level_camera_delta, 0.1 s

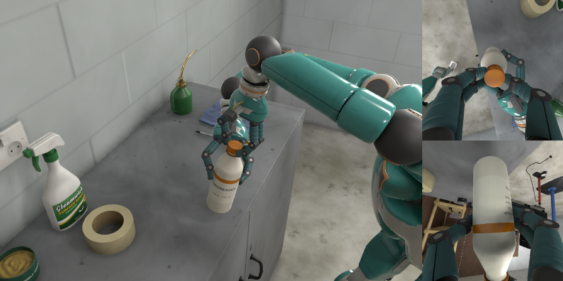R 34 658 724, -11 59 -80, 98 17 -1, 57, tips 0 -37 145, 12 38 146, -12 37 146. L 57 560 721, -19 98 0, -77 -15 63, 25, tips 0 26 145, 12 -17 147, -12 -15 146. Camera 796, 0 60 80, 100 1 0

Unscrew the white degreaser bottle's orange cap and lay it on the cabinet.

R500499500500500500485t500531490i500473494m500478495 L500499502510448500485t500470487i500524489m500522490
